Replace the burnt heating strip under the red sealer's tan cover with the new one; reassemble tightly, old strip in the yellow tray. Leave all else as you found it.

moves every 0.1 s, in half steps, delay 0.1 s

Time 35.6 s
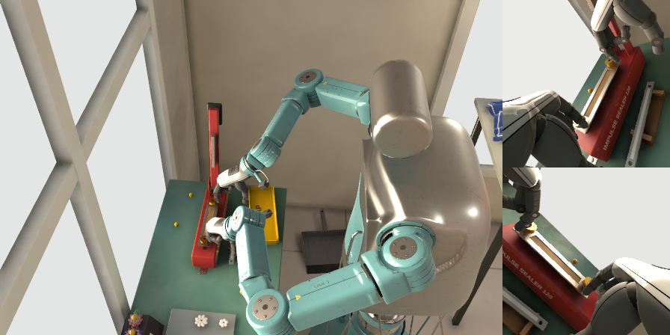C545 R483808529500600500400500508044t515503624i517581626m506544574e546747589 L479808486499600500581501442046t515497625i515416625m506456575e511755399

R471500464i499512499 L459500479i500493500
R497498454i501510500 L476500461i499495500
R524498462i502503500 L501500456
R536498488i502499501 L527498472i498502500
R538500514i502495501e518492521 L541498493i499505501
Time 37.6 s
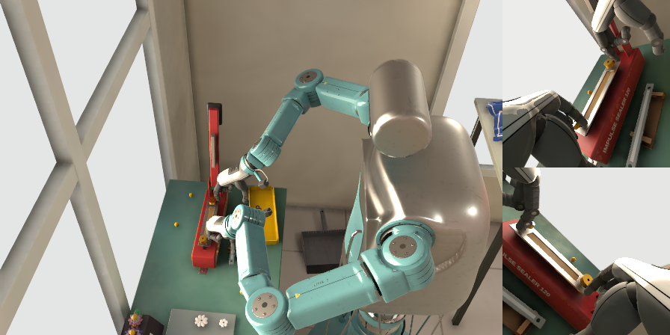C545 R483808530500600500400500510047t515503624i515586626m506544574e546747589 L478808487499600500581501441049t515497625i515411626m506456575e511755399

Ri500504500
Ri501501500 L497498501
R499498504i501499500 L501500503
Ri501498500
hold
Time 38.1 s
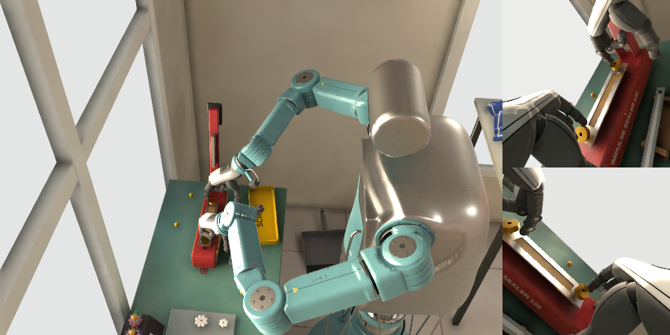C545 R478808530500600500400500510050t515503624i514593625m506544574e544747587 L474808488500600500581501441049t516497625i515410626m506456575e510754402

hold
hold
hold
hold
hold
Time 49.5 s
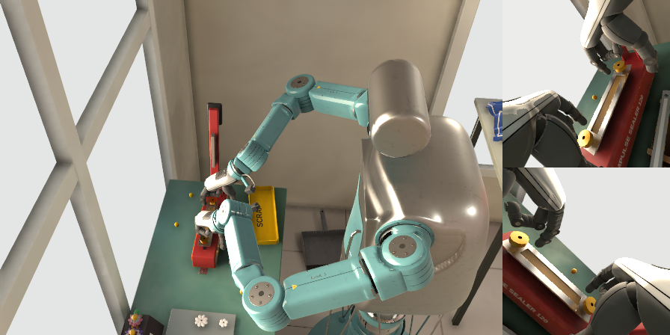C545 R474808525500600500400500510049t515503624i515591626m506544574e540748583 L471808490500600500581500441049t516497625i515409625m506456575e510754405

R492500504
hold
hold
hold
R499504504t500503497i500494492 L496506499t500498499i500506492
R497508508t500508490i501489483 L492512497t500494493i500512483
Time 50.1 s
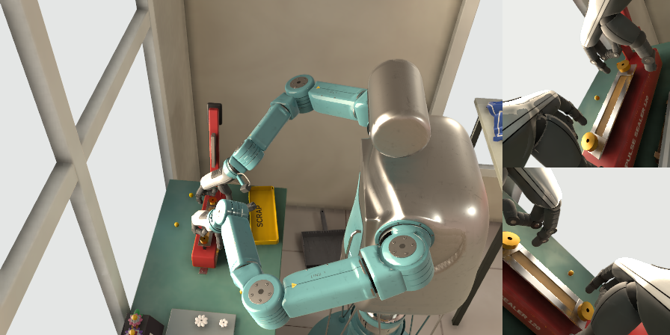C545 R472808526500600500400500510049t516503624i515590625m506544574e539748582 L469808490500600500581501441049t516497625i515409625m506456575e509753406

R495512509t500512483i501489483 L492516499t500490485i501511484e499498504
R495512509i501491489 L490516498t500489484i501510490
R495512509t501510490i501491497 L490514498t500491487i501509497
R497510509t501509496i501496499 L492514497t500495494i500503499
R497510508t500503499i500496500 L496508499i501505500
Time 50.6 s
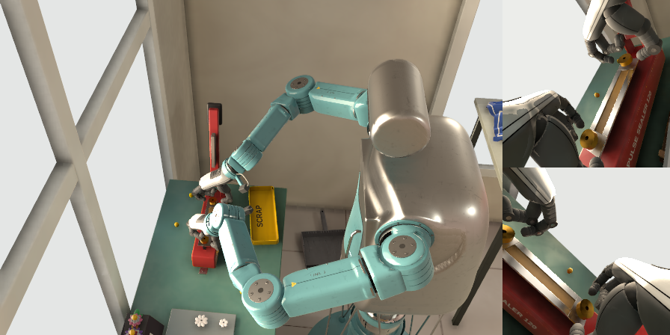C545 R471811528500600500400500510028t516516608i516574608m506544574e540749583 L466811490500600500581500441028t516484609i516426608m506456575e509754406

R495510507t500503500i500498500 L498504499t501495499i501505500
R496506505
Lt501496500i501505500
R500500500t500499500i500499500 Lt500497500i500505500
Rt500501499i501496499m500500498 Lt500496500i500505500
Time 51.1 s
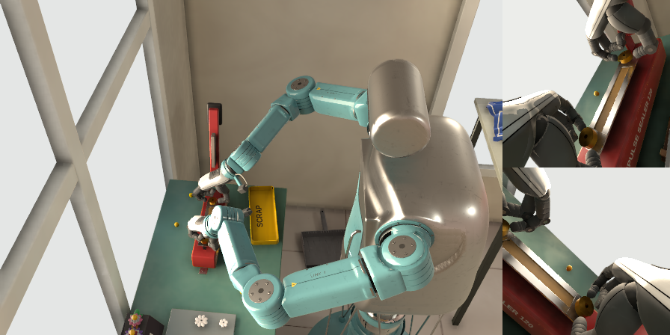C545 R470812529500600500400500510019t517522607i517570608m506544574e540750583 L466812490500600500581501441018t517478606i518433608m506456575e510754406

Rt501504499i501495500m500501500 Li500503500
Rt501504500m500500501 Lt501496500i500500499
Rt501504500i500496501m500500501 Lt501496500
Rt500503500i500495500 Lt501496500
Rt500503500i500495500 Lt500496500
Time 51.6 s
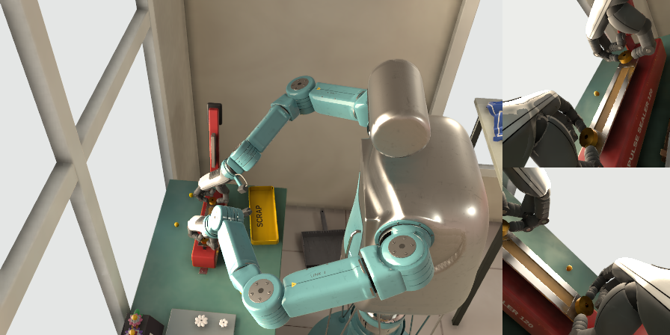C545 R470812529500600500400500510014t517526606i518565608m506544574e540750583 L466812490500600500581501441012t517473606i518435608m506456575e510754407

Rt500498500i501495500 Lt500500499i500501500
Rt500500499i500499499 Lt500499499i501504499m500500498
Rt500503499i500497498m500500497 Lt500498498i501505498m500500497
Rt501506498i501496497
Rm500500497 Lt500496499i500505498m500500497
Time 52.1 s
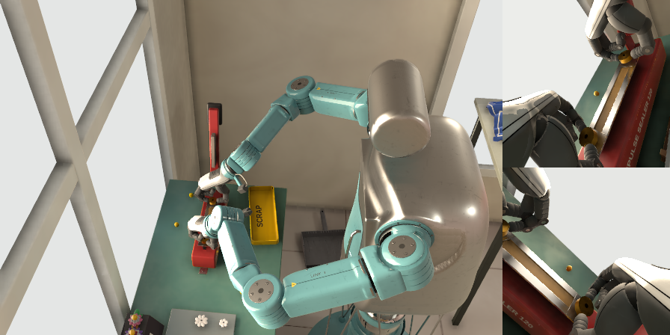C545 R470812529500600500400500510011t517527606i518562608m506544574e540750583 L466813490500600500581501441010t517471606i518436608m506456573e510754406

Rt500506498i501494498m500500497 Lm500500497
Rm500500497 Lm500500497
Rm500500497 Lm500500497
Ri501493497m500500497 Lm500500497
hold
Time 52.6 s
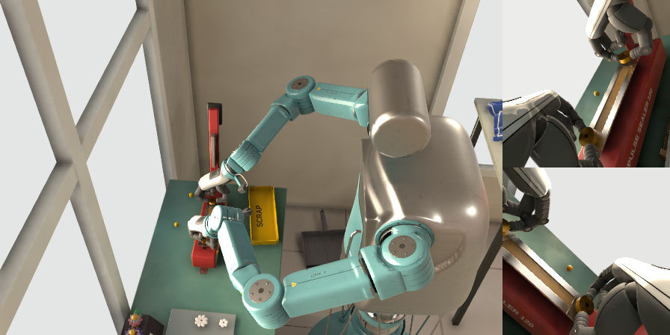C545 R470812529500600500400500510009t517529606i518562608m506544569e540750583 L466812490500600500581501441009t517470606i518436607m506456569e510754406

R500494500m500500497 L500492500m500500497
R500484500500498500500 L501478498
R509478499500490500500m500500497e504480512 L507478481i501505498m500500497
R525484496500478500500 L519494454i501504499m500499498
R538492495500468500500 L527520427t501499499i501502499m500499499
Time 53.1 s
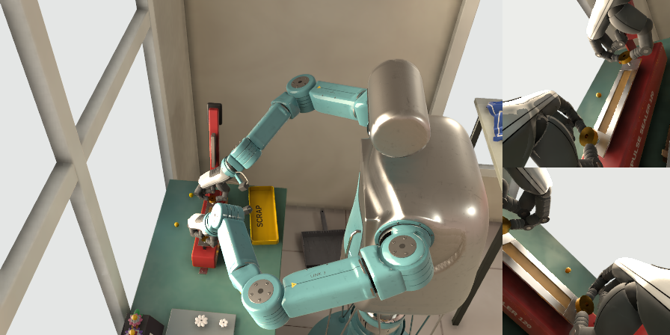C545 R470810529500600500400500507009t517530606i518562608m506544565e541748584 L466809489499600500581501441009t517470606i518436607m506456565e509753405

R545496493501464498500m500501499 L531540415i500502499m500500501
R549498494500462500500 L533552414m500500502
R551500493500462500500 L533556414i500503499m500500503
R551502495500462500500 L531558422e534512436
R543504499501462498500 L523560436e530512453
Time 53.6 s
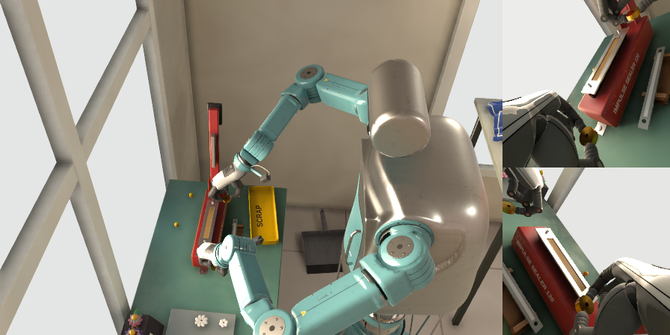C545 R482808528499600500403499475009t517530607i518562608m506545563e548745592 L474819468499600501581501441009t518470606i518436608m506456565e517758385

R535510504499460497500 L516556457499500497500
R530514506498460499500 L507546479
R521518512500462500500 L502528494
R516522514500462500500
R510526520500462500500e502482505
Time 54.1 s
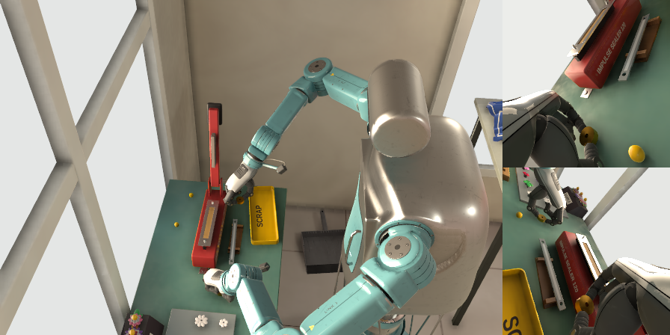C545 R491811528500600500418500443009t517530607i518562608m506545563e554742597 L478832458501600500581500441009t518470606i518436608m506455566e522761378

R503530522501460498500
R494534528501460498500
R491536531500460500500
R488538532500462500500
R489540530500462500500 L500500500
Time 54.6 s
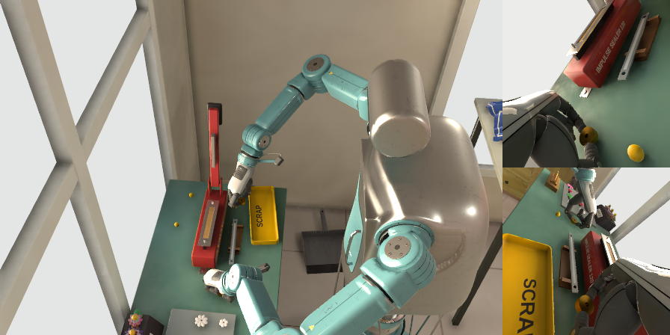C545 R491819535500600500442500419009t517530606i518562608m506545563e553740596 L478832458500600500581500441009t518470606i518436608m506455567e522761378

R488538528500462500500
R489536526499464502500
R494532517499472502500
R499528508500484500500
R499520502500492500500
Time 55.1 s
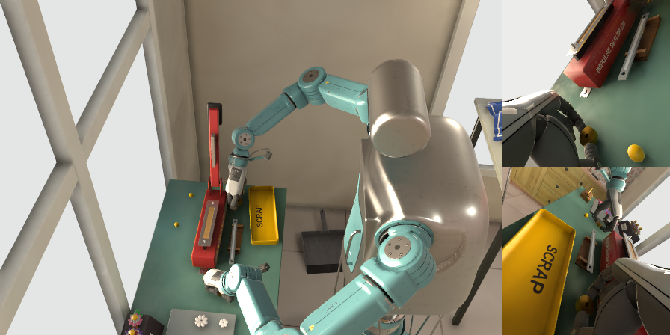C545 R489828542500600500467500405009t517530606i518562608m506545563e550748592 L478832458500600500581500441009t518470606i518436608m506455567e522761378

R500510500
hold
hold
Rt501503499i501495498 Lt499499500
Rt500501499i500498499 Lt499500500i500501500
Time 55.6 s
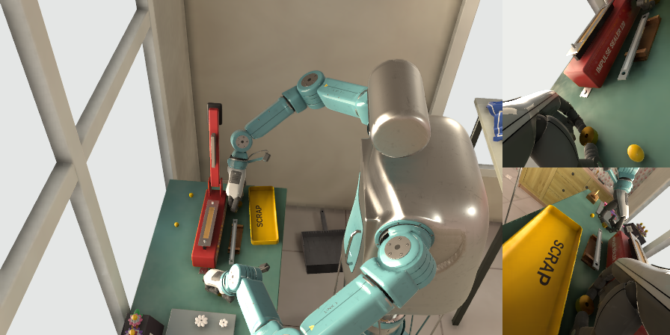C545 R489832542500600500473500404009t517530606i518562608m506545563e550750591 L478832458500600500581500441009t518470606i518436608m506455567e522761378

Rt500499500i500501500 Lt500501500i500499500
Rt499498500i500501500 Lt500501500i500498500
Rt499497500i500501500 Lt501502500i500498500
Rt500497500i500502499 Lt500503500i500497500
Rt499494501i499507499m500500502 Lt499506501i499495500m500500501
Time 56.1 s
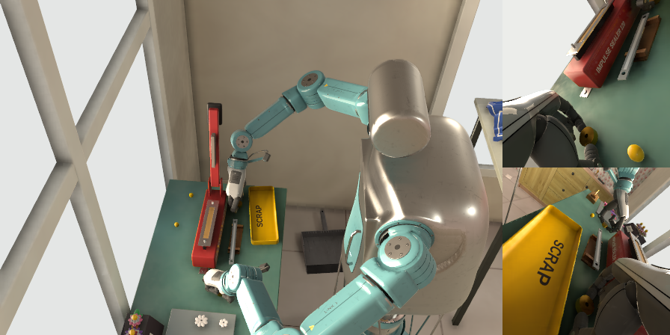C545 R489832542500600500473500404012t517528607i518564609m506545563e550750591 L478832458500600500581500441011t518471606i517434608m506455567e522761378

Rt499493500i499508500m500499506 Lt499506501i499495500m500501504
Rt499496500i499506500m500500506 Lt499504500m500501505
Rt500499499m500500506 Lm500500505
Rm500500506 L500498500m500500504
Rm500499505 L500480500499498502500
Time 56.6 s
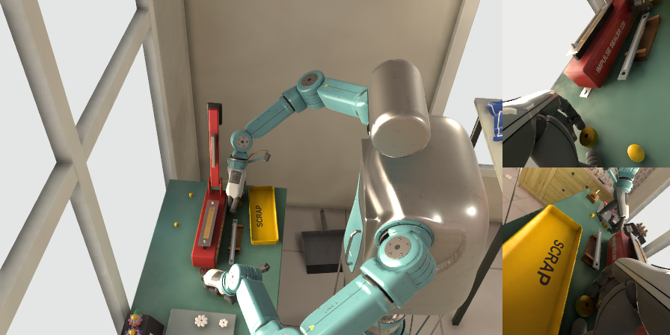C545 R488832542500600500473500404022t516521607i517572608m506544569e550750591 L478832458500600500581500441021t517478607i517428608m506456571e522761378

L499458502499494502500t500502500i500497500
L498428510500486500500t499504500i499495500m500500501
L496410524500478500500t499504500
L490414552501472503500e467480545
L487434578501470503500
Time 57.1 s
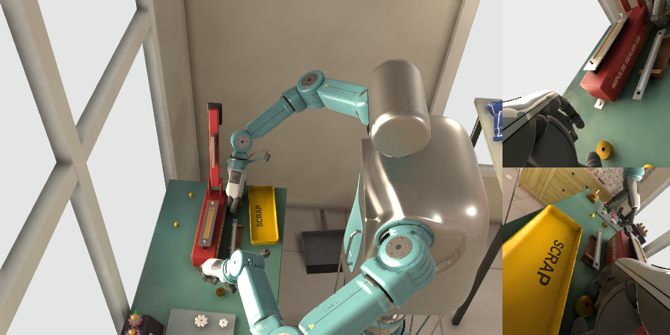C545 R489832542500600500473500404021t516522606i517572608m506543574e550750591 L477818460500600500586500449026t516481607i516424608m506456574e520758378

L481460599500472500500
L479484610500474500500
L479496611499476502500e477508628
L481500612499476502500e487502629
L479500610501478503500e499498632
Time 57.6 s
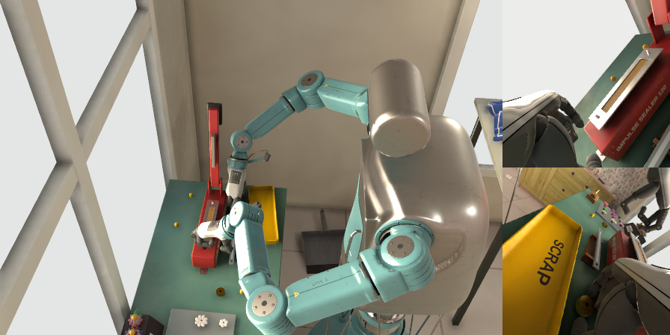C545 R488832542500600500473500404021t516522606i517572608m506543574e550750591 L473809485499600500596501472027t516482607i516423608m506456574e511758405

L481504604501478503500e512494626
R500500500 L486510580501482503500e513486600
L490514552501488503500e510484567
L494510523e506490532
hold
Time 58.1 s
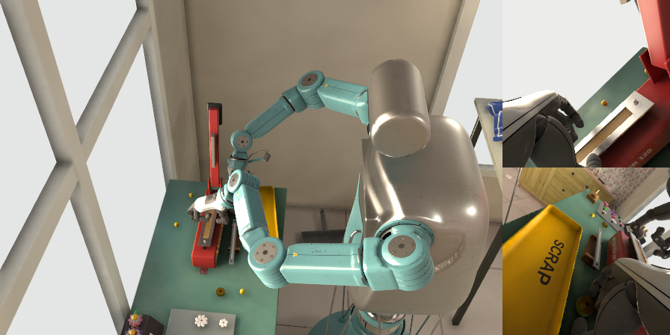C545 R489832542500600500473500404021t516522606i517572608m506543574e550750591 L468811508498600500599502489027t516482607i516423608m506456574e513756434

hold
L501502498500500500500
hold
L500506500
L500514500
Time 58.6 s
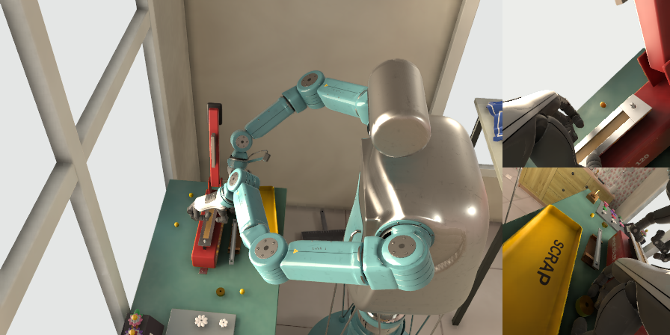C545 R488832542500600500473500404021t516522606i517572608m506543574e550750591 L468811509498600500599503490027t516482607i516423608m506456574e513755435

L500522500
L500524500
L500520500
hold
hold
